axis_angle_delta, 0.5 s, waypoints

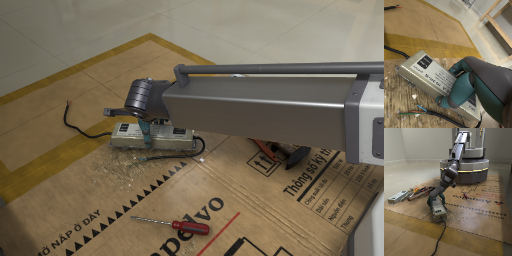R 845 65 51, -1 3 -100, 67 -75 -3, 63, tips 15 9 123, 21 89 123, 4 86 123, -13 86 120, -28 93 103. Camera 325 434 655, 51 -53 -68, -72 -69 0

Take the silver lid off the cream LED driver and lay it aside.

position: -7.2 5.5 2.4; rotation: 0.76 0.64 -0.12 32.7; gripper: 4.9; thumb: 0.3 4.8 -1.7; index: 0.0 -2.4 0.0; middle: 0.1 -1.7 -0.3; ring: 0.0 -0.7 0.0; little: 0.0 -0.5 0.2
